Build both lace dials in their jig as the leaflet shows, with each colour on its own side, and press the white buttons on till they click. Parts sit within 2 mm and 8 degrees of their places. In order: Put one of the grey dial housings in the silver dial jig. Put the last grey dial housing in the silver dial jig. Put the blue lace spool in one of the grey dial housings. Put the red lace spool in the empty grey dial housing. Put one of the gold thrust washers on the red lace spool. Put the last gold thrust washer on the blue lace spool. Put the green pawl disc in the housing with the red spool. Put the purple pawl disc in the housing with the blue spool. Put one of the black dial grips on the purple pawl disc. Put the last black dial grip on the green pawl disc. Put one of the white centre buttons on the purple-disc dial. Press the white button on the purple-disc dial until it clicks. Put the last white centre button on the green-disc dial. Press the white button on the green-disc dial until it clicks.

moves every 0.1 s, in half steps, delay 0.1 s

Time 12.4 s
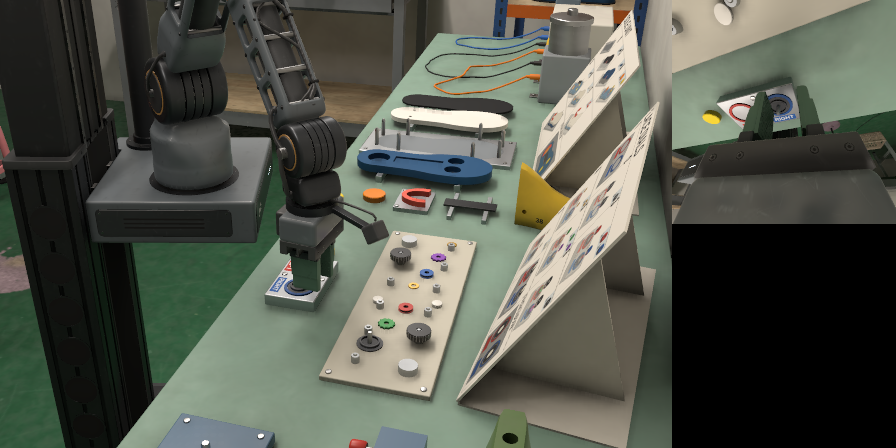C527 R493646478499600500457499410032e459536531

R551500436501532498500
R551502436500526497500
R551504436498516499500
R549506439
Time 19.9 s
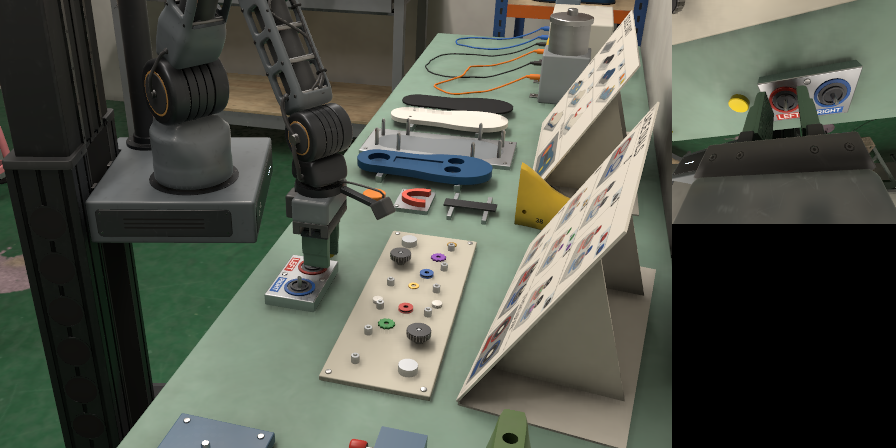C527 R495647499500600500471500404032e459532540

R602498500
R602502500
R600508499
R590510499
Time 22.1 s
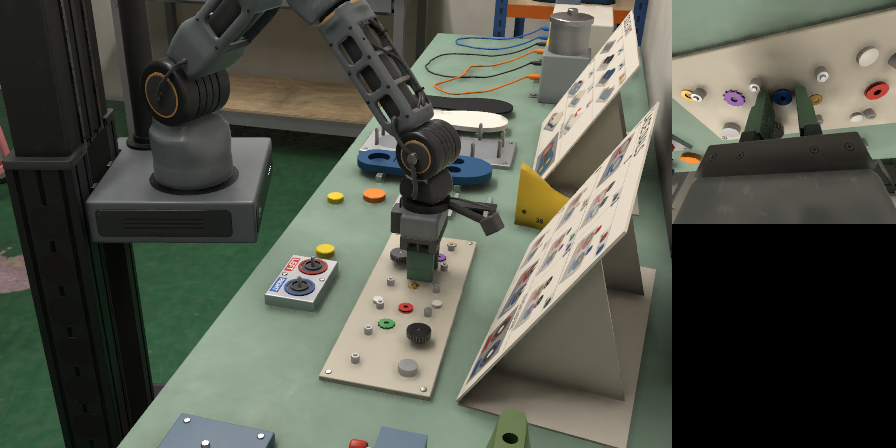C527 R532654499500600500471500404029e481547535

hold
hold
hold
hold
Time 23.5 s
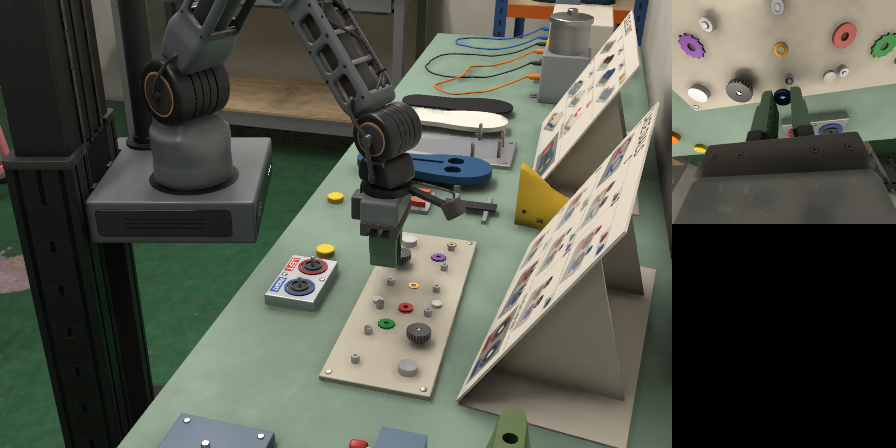C527 R515646494500600500472500404018e471539536

R406494473
R403496474
R409500476
R430502481
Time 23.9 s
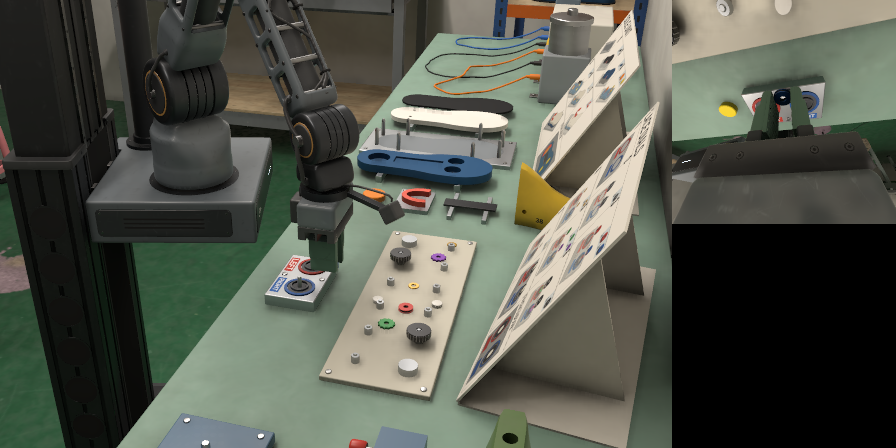C527 R494645489501600500472500404018e460534536

R455504487
R476502492
R491502496
hold
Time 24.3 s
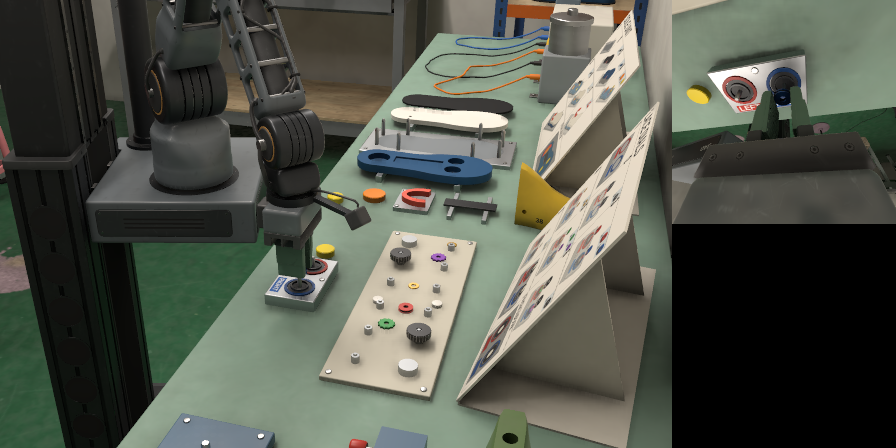C527 R485645486500600500472500404018e455533535

R500500500
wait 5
R500502500
R501504498
R501504498
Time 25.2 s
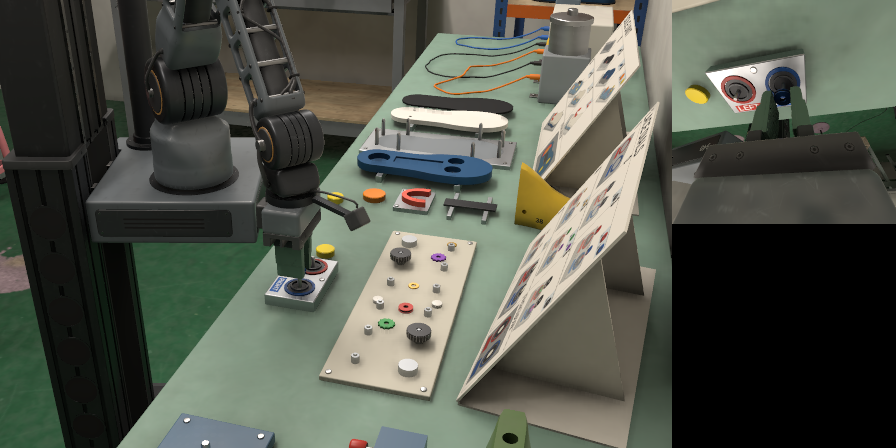C527 R485646486500600500472500404018e455533535

R500504500
R500506500
R500510500
R500510500
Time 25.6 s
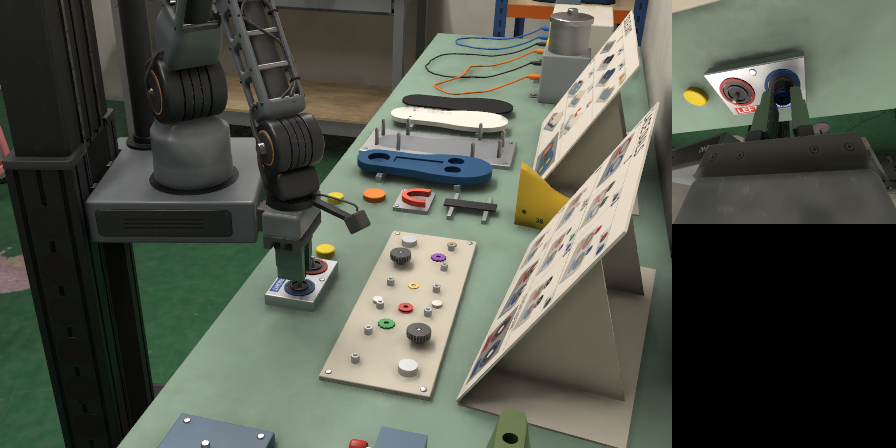C527 R485647486500600500472500404018e456534534

R500510500
R500512500
R500512500
R500510500
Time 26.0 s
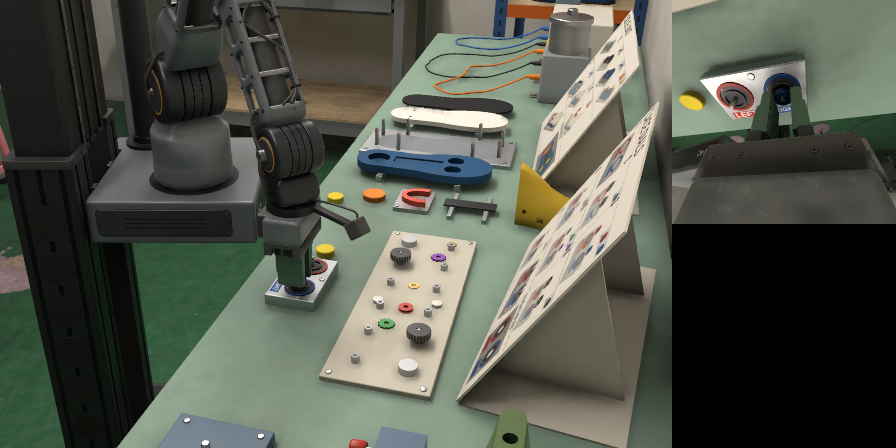C527 R485649486500600500472500404018e457535533

R500508500
hold
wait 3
R500500500500502500510
R500500500500502500508
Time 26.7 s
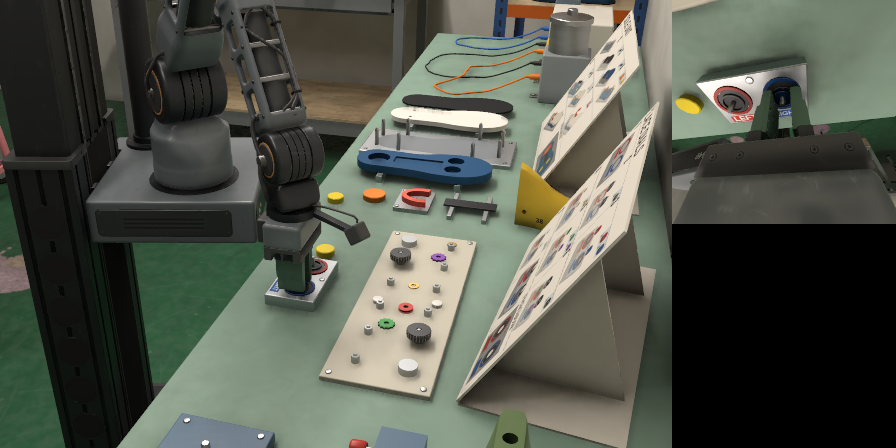C527 R485651486500600500472500404018e457535532

R500500500500500500500
hold
R500496500
R500482500
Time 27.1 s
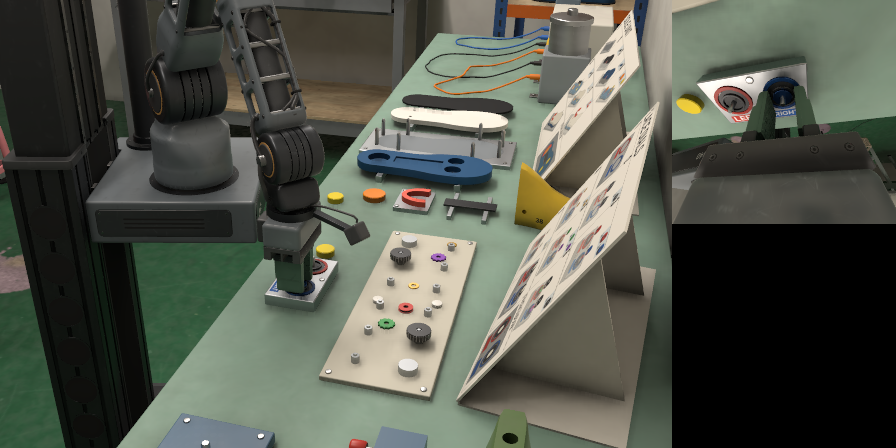C527 R485651486500600500471500404026e457535532

R511470498
R541476491
R569490481500500500503
R579498476
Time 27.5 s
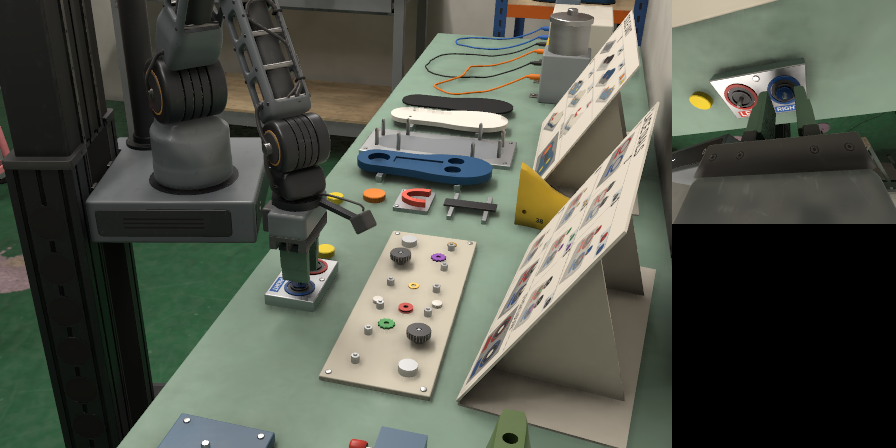C527 R489646485500600500471500404026e458534534

R579500476
R580504479
R580506479
R578508478
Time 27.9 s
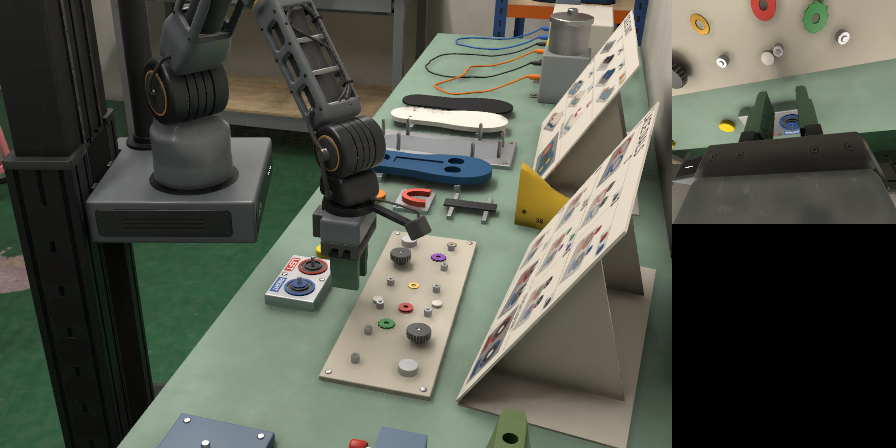C527 R507646480500600500471500404029e467540529

R572510479
R556510484
R537506490
R519504494
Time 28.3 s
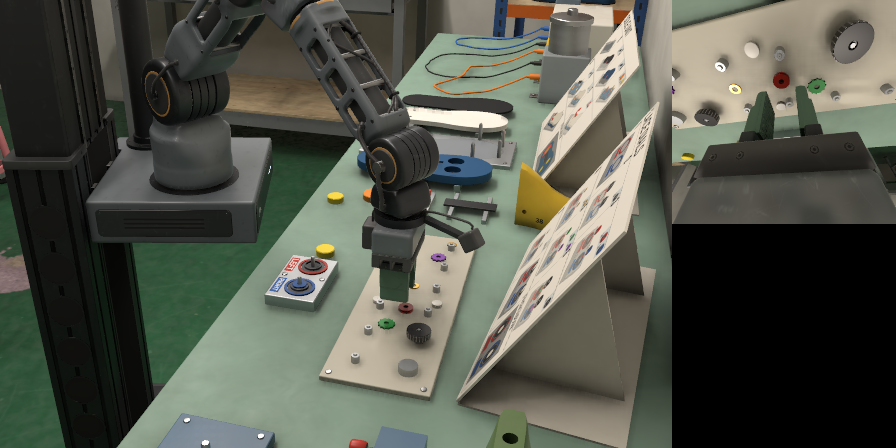C527 R522648475500600500471500404029e475548525

R508502499
R503500500
hold
hold
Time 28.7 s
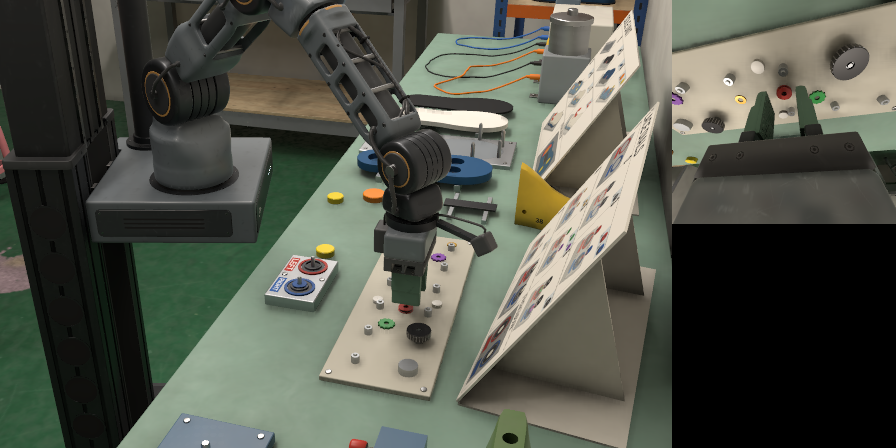C527 R525649474500600500471500404029e477550525

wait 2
R500510500
R500520500
R500524500
R499522502
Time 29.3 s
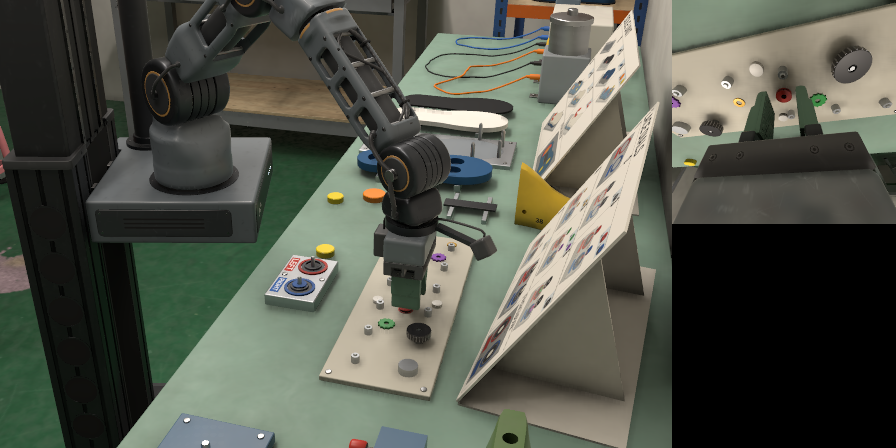C527 R525651474500600500471500404029e478551524

R500514500
R500506500
hold
hold
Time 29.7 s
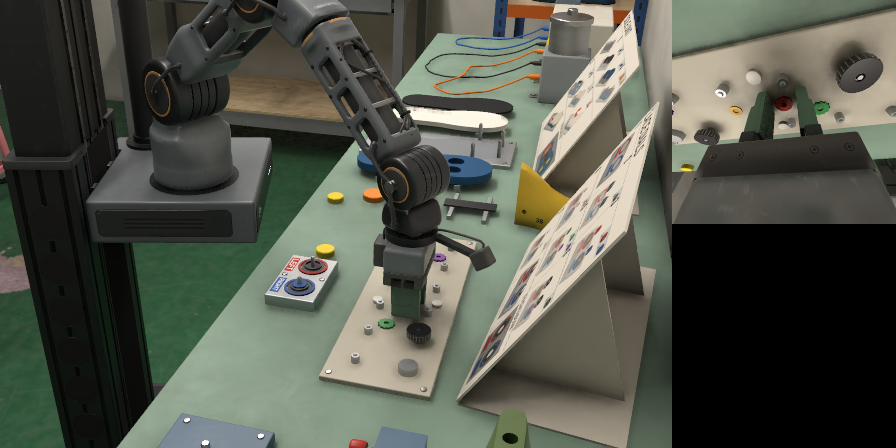C527 R525654474500600500471500404029e478552523

R500500500500500500482
hold
hold
hold
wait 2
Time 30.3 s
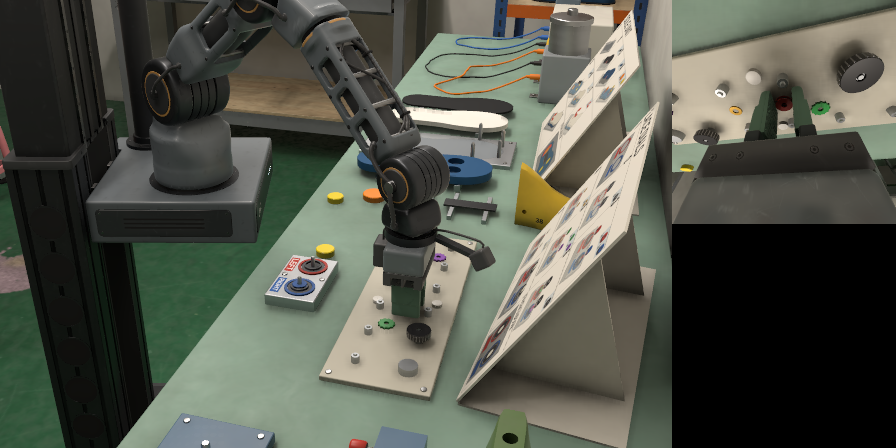C527 R525654475500600500471500404020e478552523

hold
hold
R500490500
R496476505
R476462520
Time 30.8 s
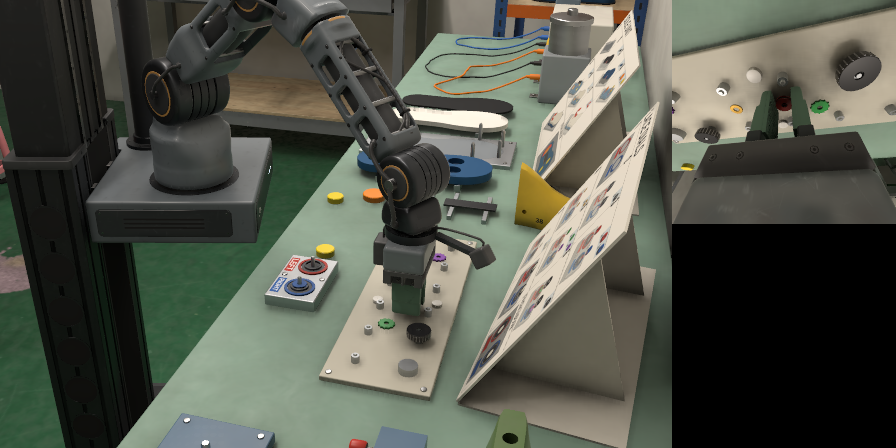C527 R525653475500600500471500404019e478552523

R453454535502500501500
R437456546
R432468552
R430480553
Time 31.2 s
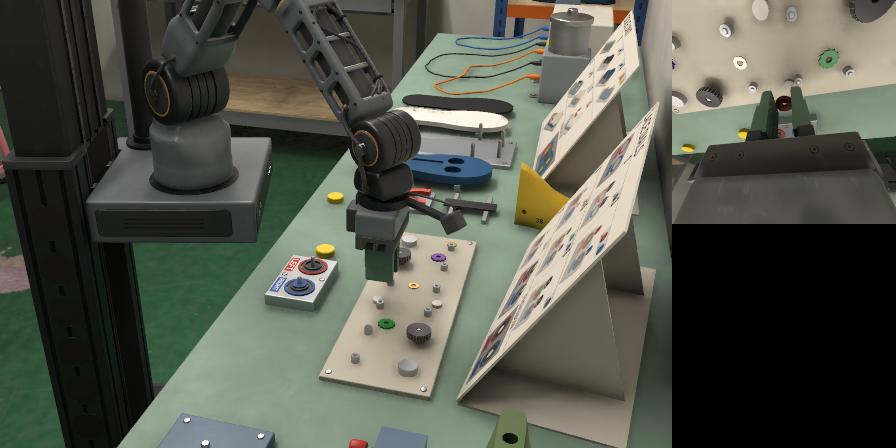C527 R514644483500600500471500404019e471542530

R427490553
R428500554
R434510551
R449516537
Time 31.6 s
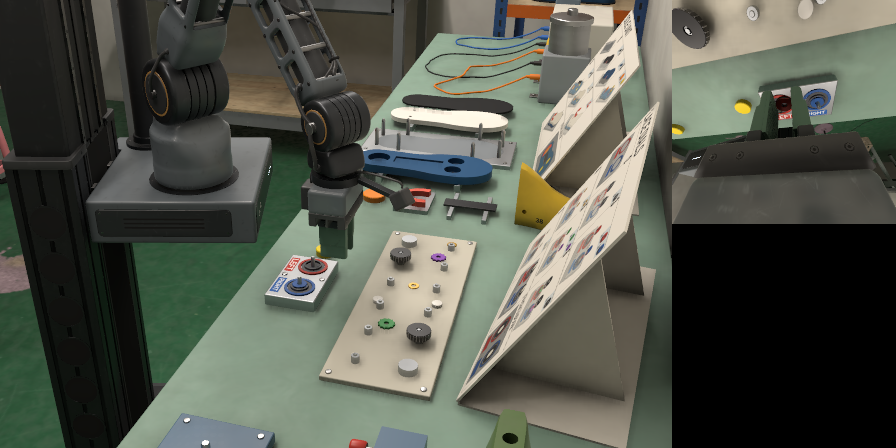C527 R498642495500600500471500404019e460533539

R468518524
R483512513
R494506505
hold
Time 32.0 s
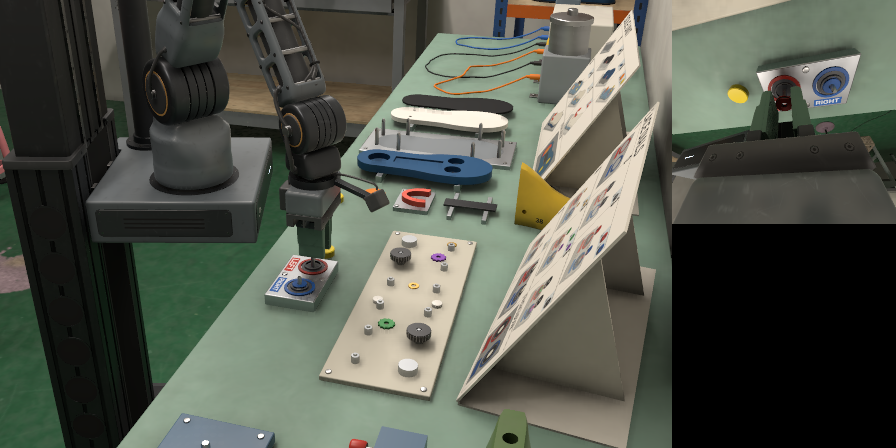C527 R492645500500600500471500404019e457531542

R500502500
hold
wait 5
R500502500
R501504498
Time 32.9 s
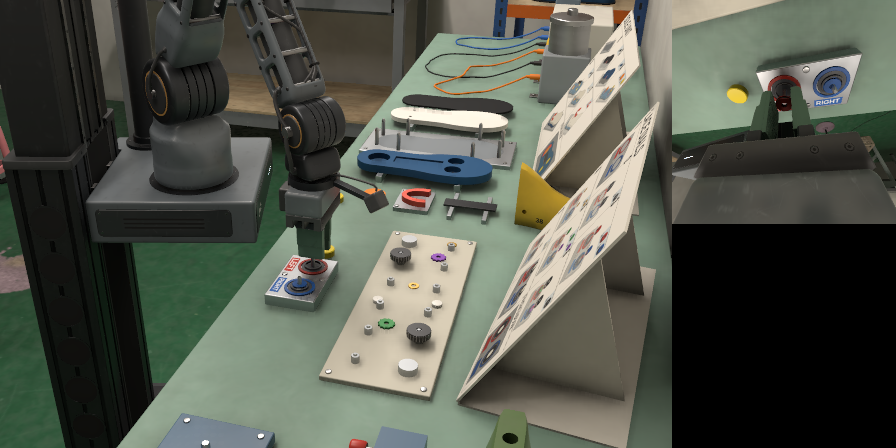C527 R492646500500600500471500404019e457531542

R501506498
R500506500
R499508502
R500510500
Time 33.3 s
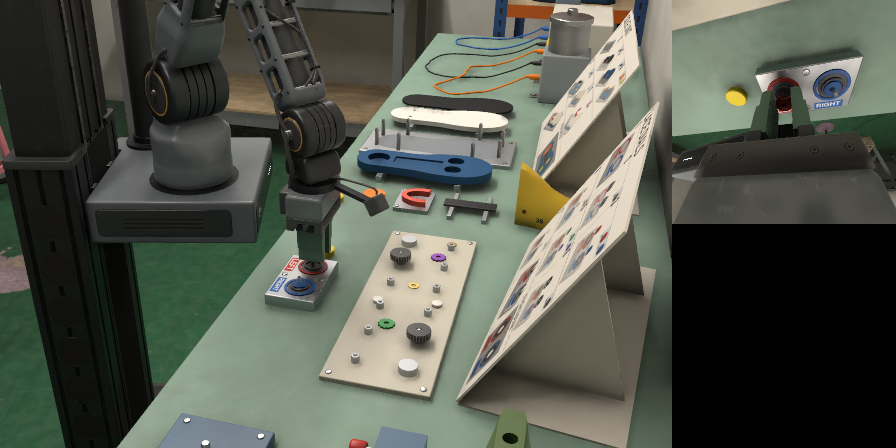C527 R492647500500600500471500404019e458531541

R500512500
R500512500
R500510500
R500510500
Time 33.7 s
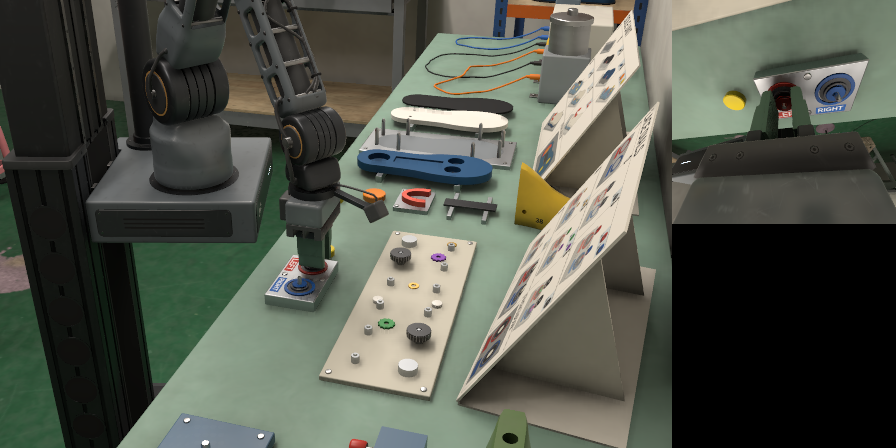C527 R492649500500600500471500404019e459532539

R500508500
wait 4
R500500500500500500510
R500500500500500500507
hold
hold
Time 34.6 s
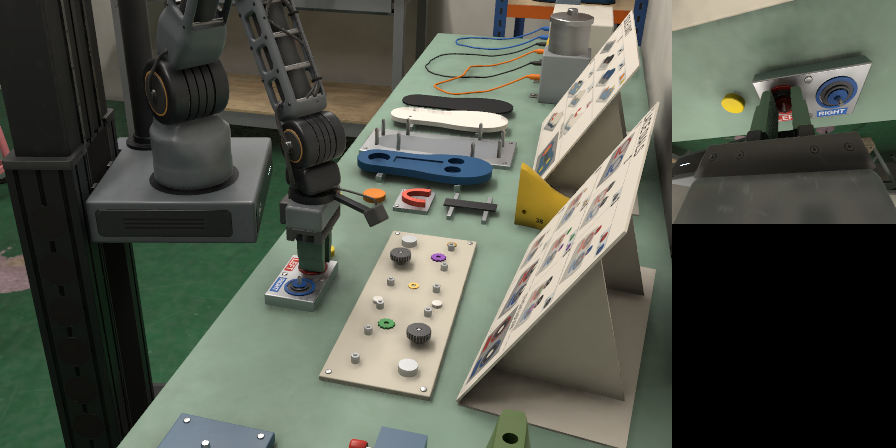C527 R492651500500600500471500404019e460533538

hold
hold
R500496500
R500482500
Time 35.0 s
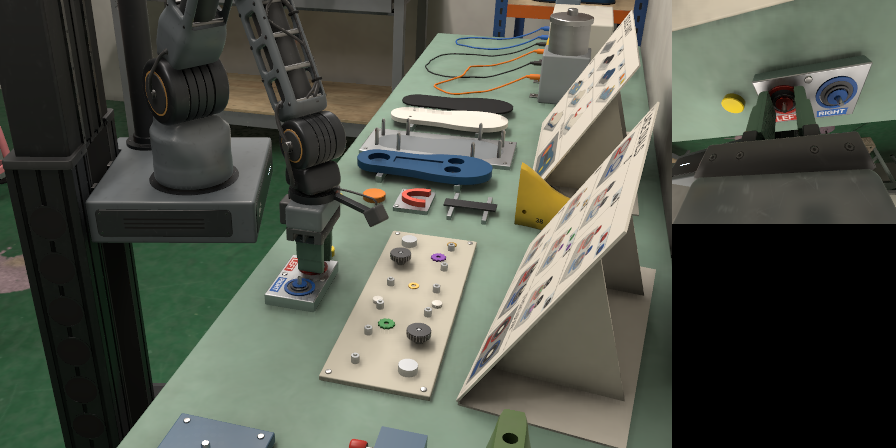C527 R492651500500600500471500404026e460533538

R508468503498494499500
R537470517498472499500
R565478530500450500497
R577486534502442501500
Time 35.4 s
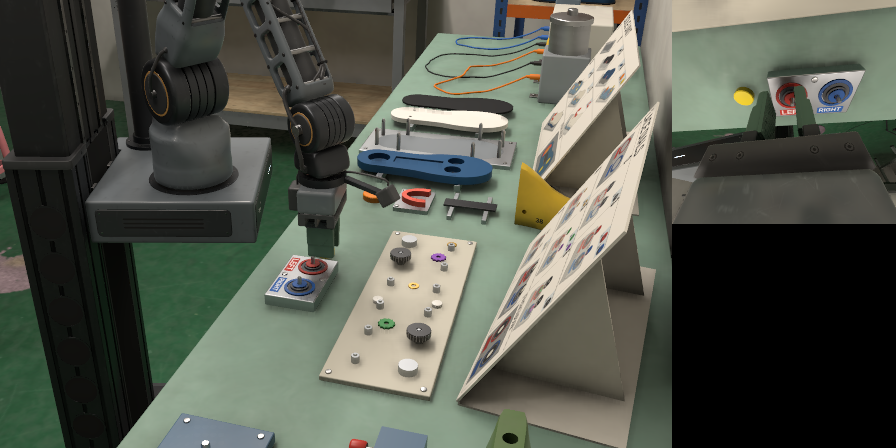C527 R497645502500600500486500401026e458531542

R577492534500440500500
R577496534501440498500
R577498534501440498500
R577502534500440500500
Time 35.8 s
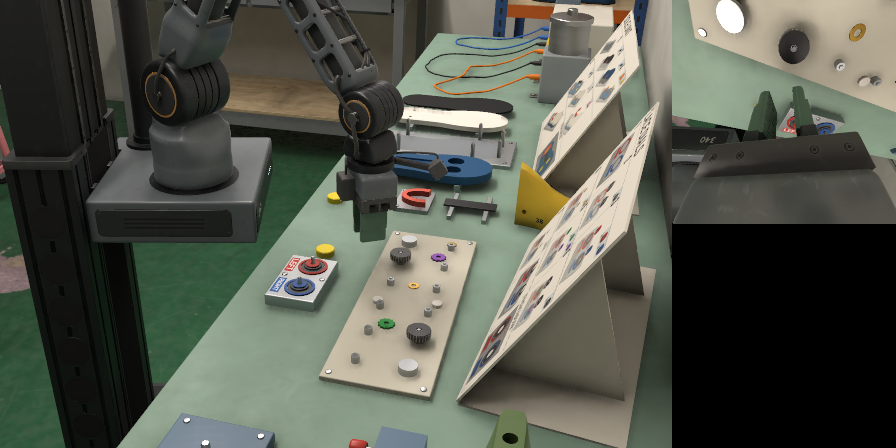C527 R515643509500600500532500405023e465533545

R577504534500440500500
R577506534501442498500
R577508534501442498500
R577510534501440498500
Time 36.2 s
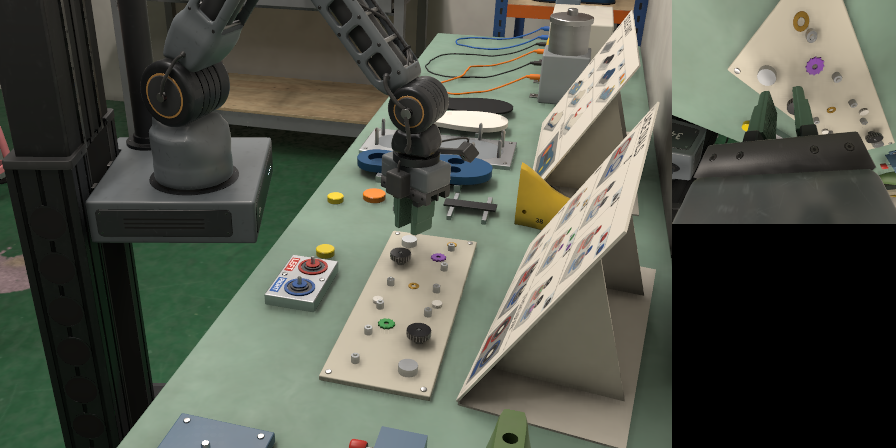C527 R532644517500600500571501429023e475537546

R571514532500444500500
R554514524498458499500
R535512516500474497500
R517506507501486498500
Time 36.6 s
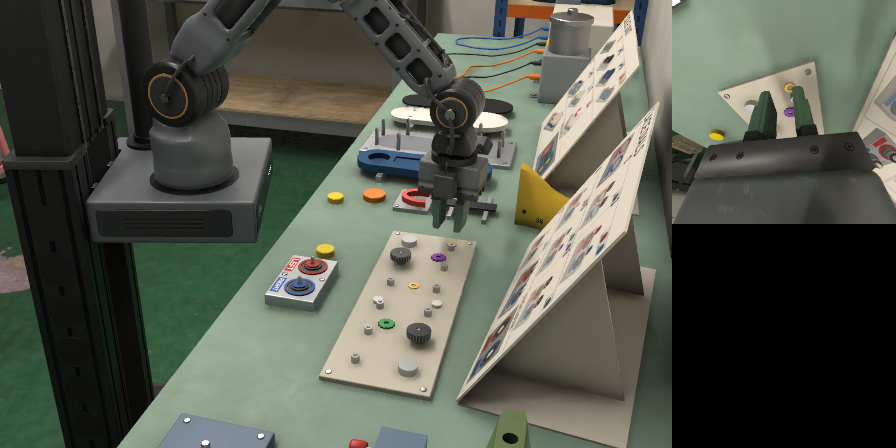C527 R545647523499600500591500458023e484543547

R508504503500494500500
R502502501500498500500
R500500500
hold
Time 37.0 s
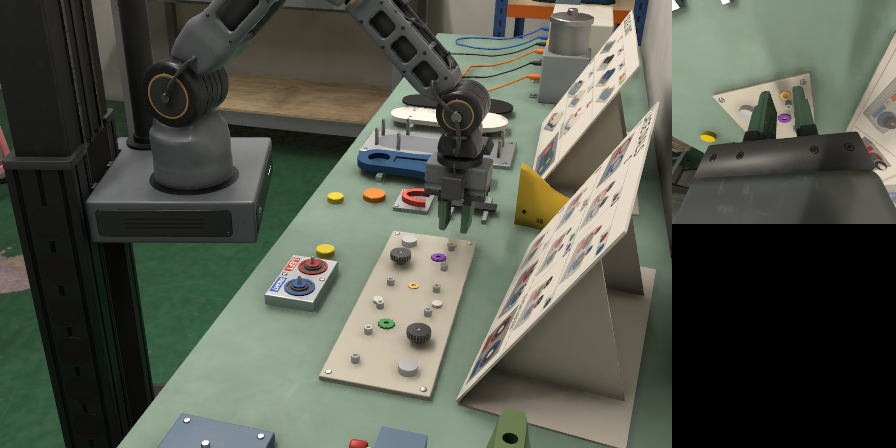C527 R547648524500600500593500464023e486545548

hold
hold
R500516500
R500530500
R500530500
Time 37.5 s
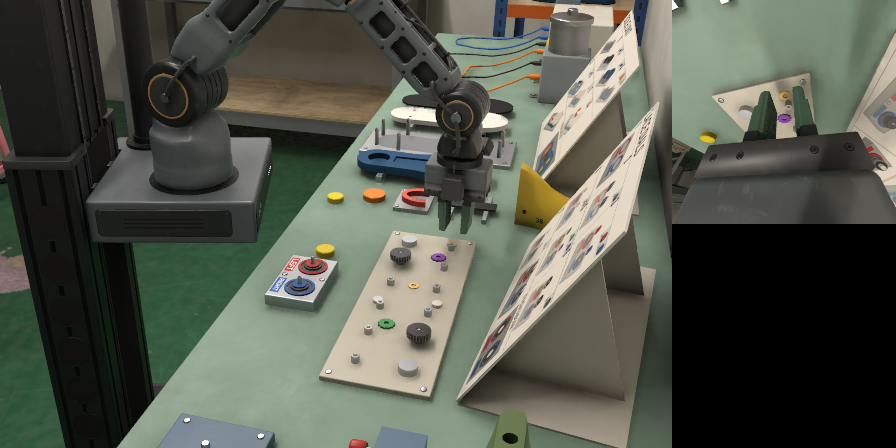C527 R547649524500600500593500464023e486545547

R499522502
R499514502
R500510500
hold
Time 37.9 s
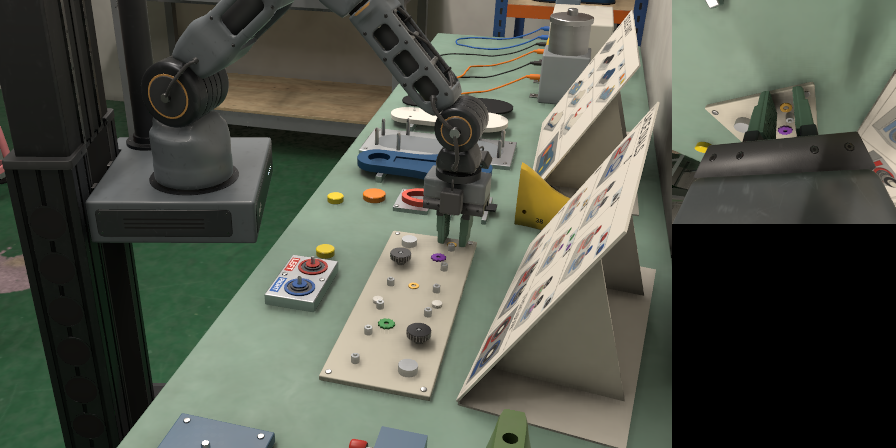C527 R547655524500600500593500464023e489547546

hold
R500502500500500500485
hold
hold
hold
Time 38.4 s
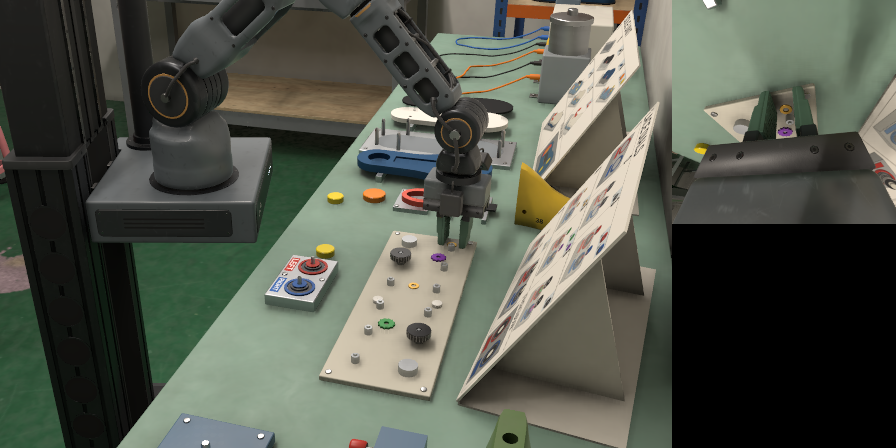C527 R547655524500600500593500464019e489548546

hold
hold
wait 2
R501476498
R495452496500504500500
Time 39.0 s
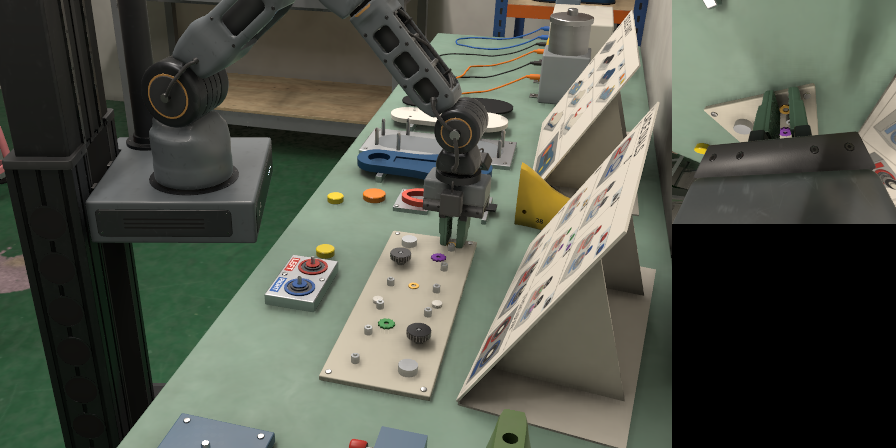C527 R547655524500600500593500464015e489548546

R466456485500526500500
R438476473500548500500
R427488464500558500500
R427490464500560500500
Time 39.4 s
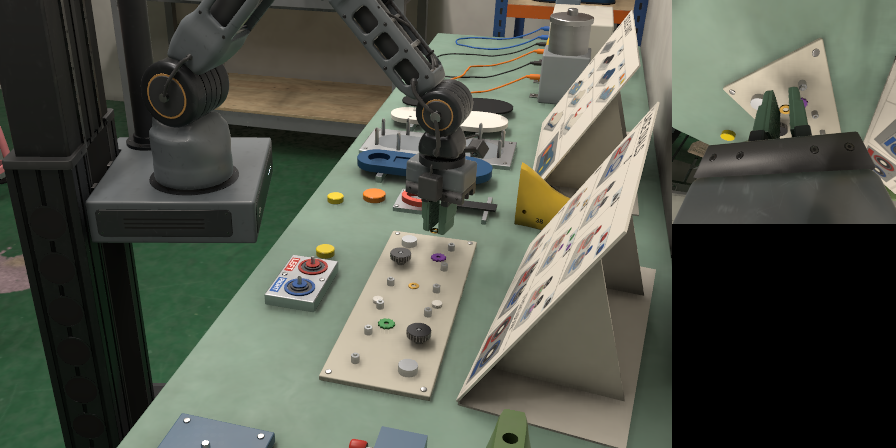C527 R538647520500600500582500442015e481541547

R427492464500560500500
R426494466502560501500
R426496466502560501500
R427498464499560502500
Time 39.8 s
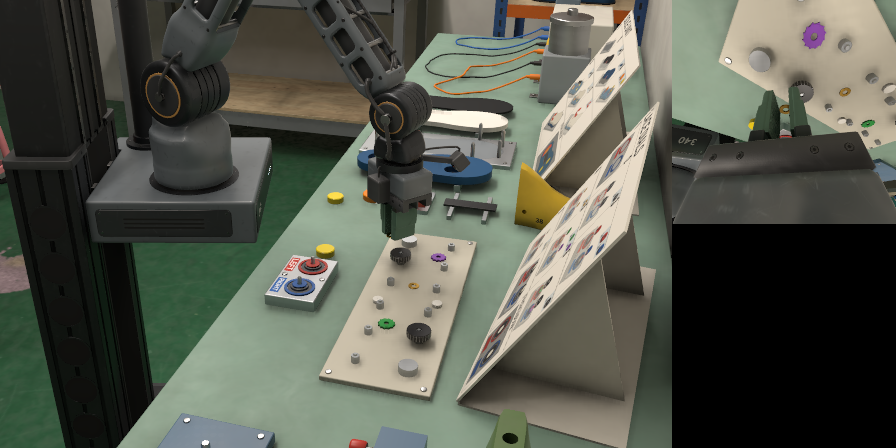C527 R522645512501600501546500411015e472536545

R427500464499560502500
R426500466500558500500
R426502466500558500500
R430504467499556502500
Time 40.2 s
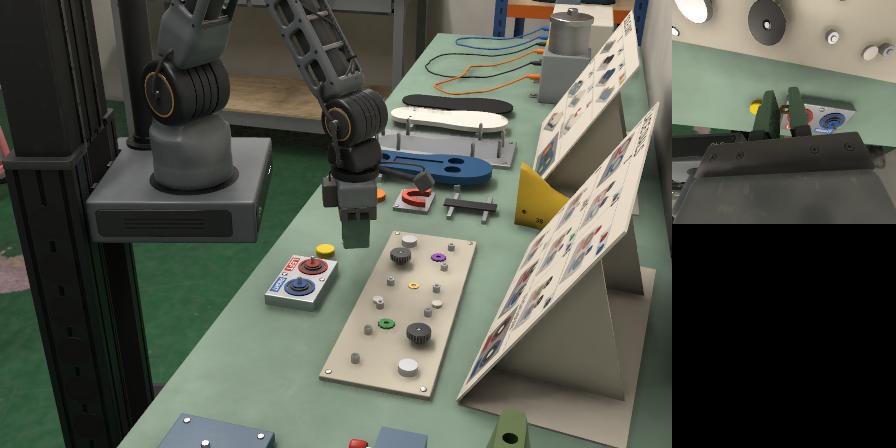C527 R507645505501600500508500400015e463533543

R447506474500544503500
R466506483500528500500
R481504491500516500500
R491502496
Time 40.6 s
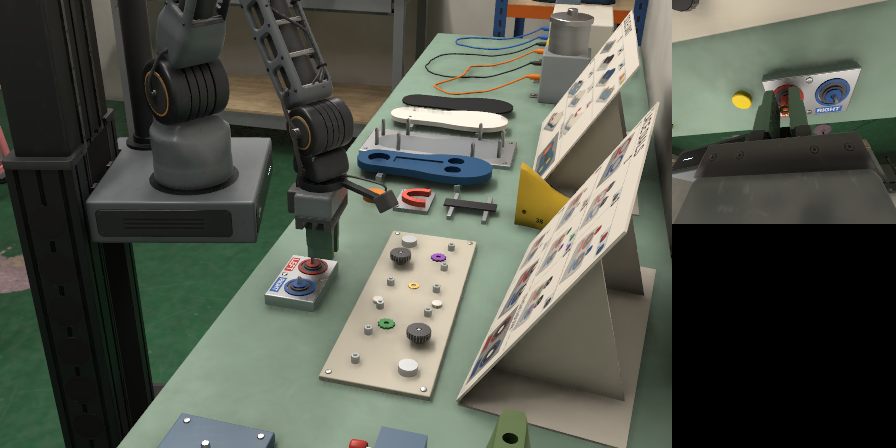C527 R495646499501600500473500404015e459532541

hold
R500500500500500500500
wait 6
R501504498
hold
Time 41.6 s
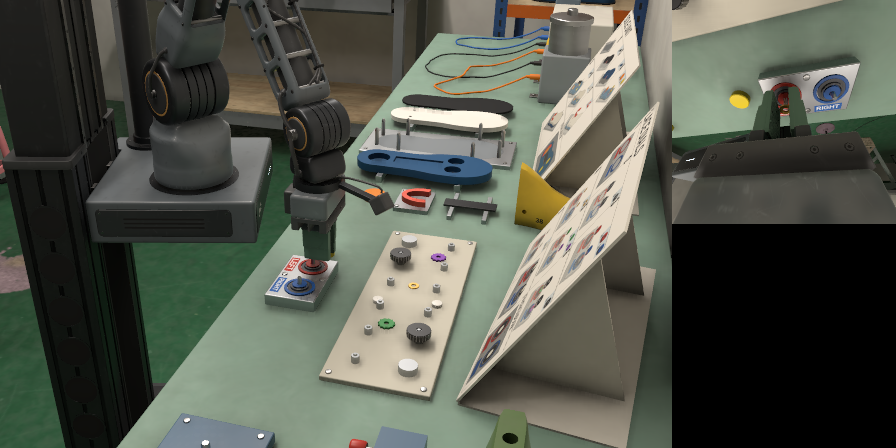C527 R494646499500600500471500404015e458532541

R500504500
R500506500
R500510500
R500510500
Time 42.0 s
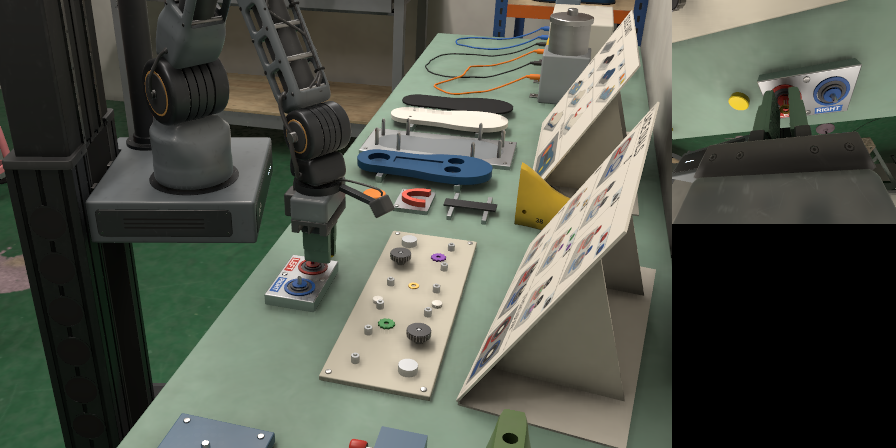C527 R494647499500600500471500404015e459532540

R500510500
R500512500
R500510500
hold
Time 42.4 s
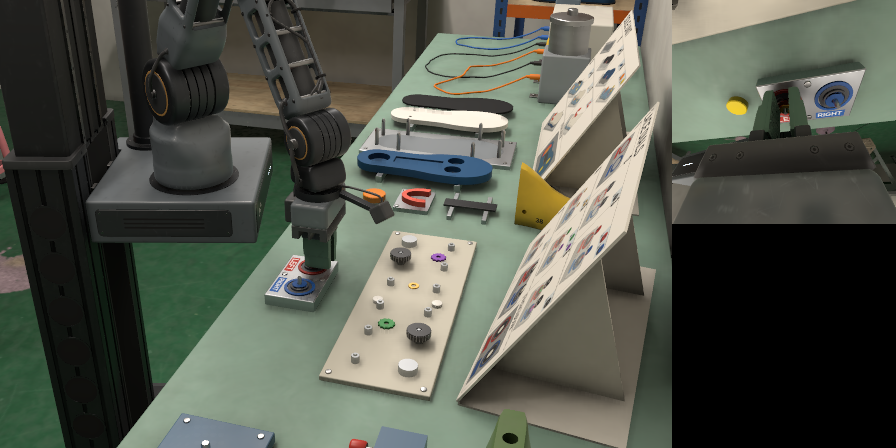C527 R494650499500600500471500404015e460533538

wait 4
R502500501500500500510
R500500500500500500506
hold
hold
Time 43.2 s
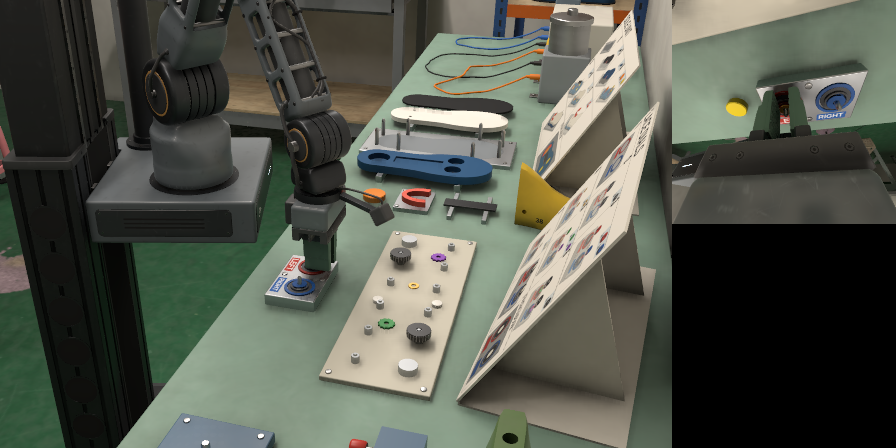C527 R494650499500600500471500404015e460533538

hold
hold
R500494500
R500480500
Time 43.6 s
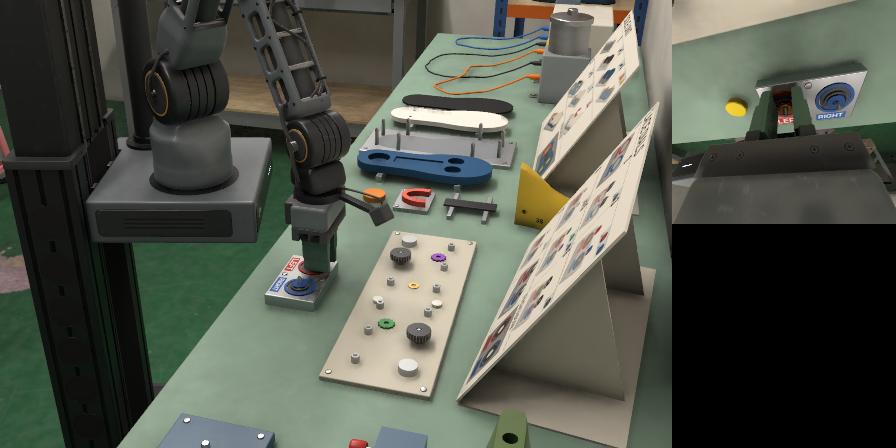C527 R494651499500600500471500404021e460533538

R515474496
R551482488
R582494478499500502503
R594502477
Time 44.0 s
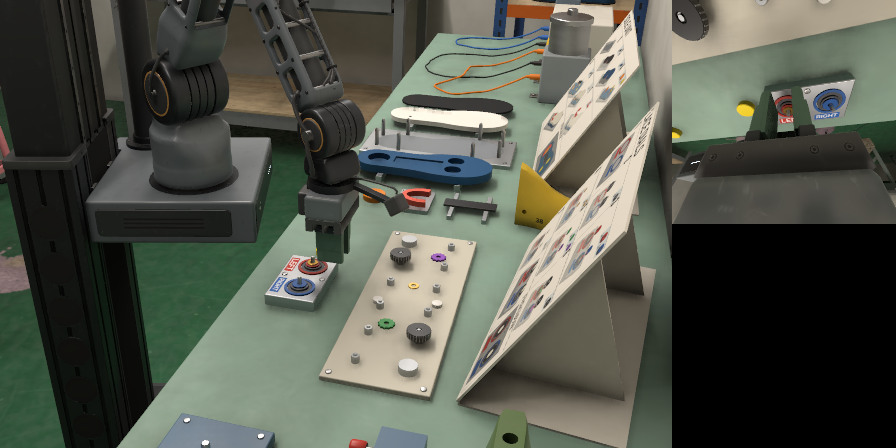C527 R499646498500600500471500404021e461533539

R592506478
R591508477501500498500
R582512478
R561510485
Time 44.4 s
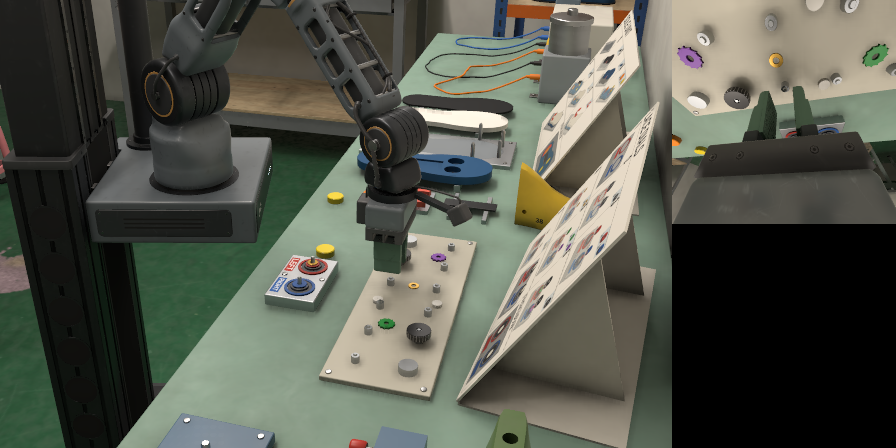C527 R522648492500600500471500404024e473541534

R536508491
R518504496
R507502497
hold
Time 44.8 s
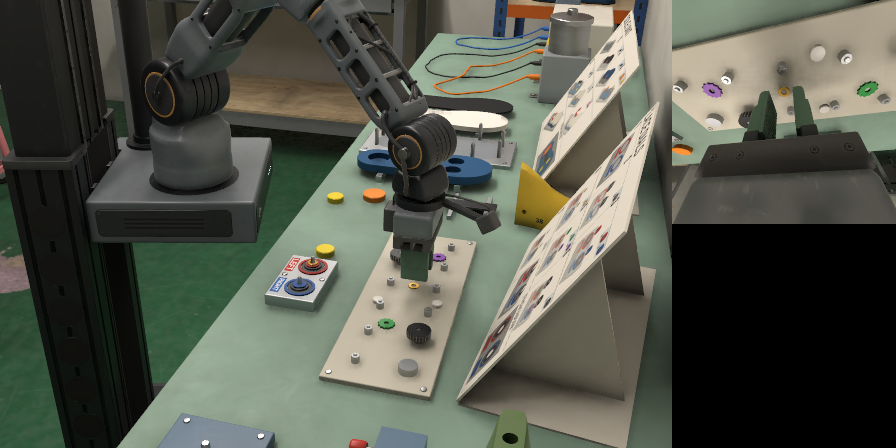C527 R529649490500600500471500404024e478546532

hold
R500500500
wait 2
R500512500
R499524502
R499524502
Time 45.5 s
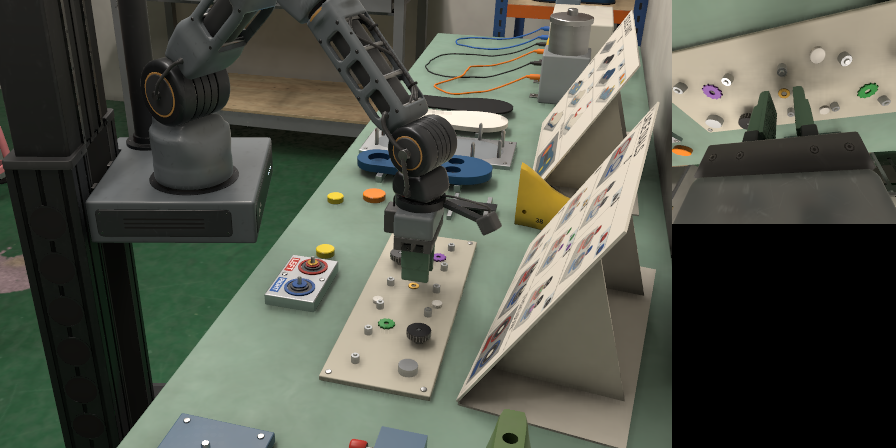C527 R529650490500600500471500404024e479546532

R500520500
R500514500
R501510498
R500504500
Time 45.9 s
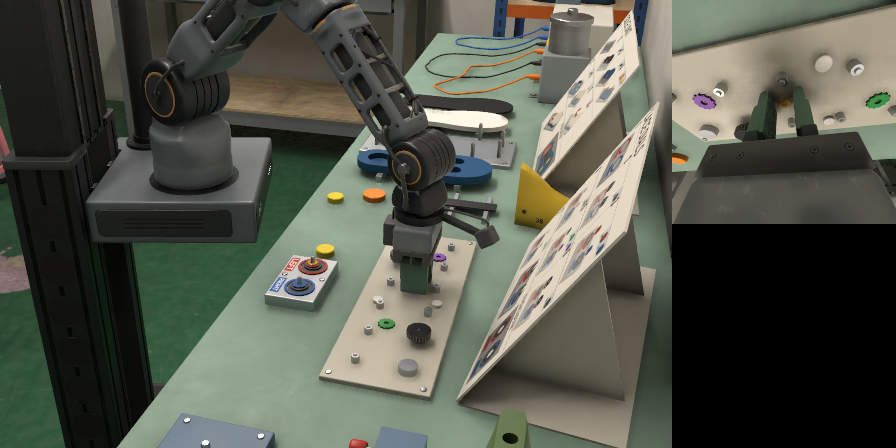C527 R529655490500600500471500404024e480548530

hold
R500502500500500500484
hold
hold
hold
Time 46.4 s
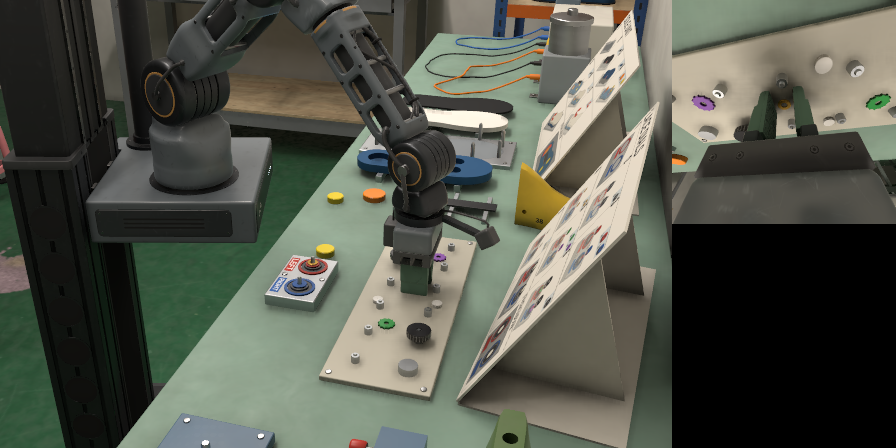C527 R529655490500600500471500404024e480548530

hold
hold
hold
hold
R500480500
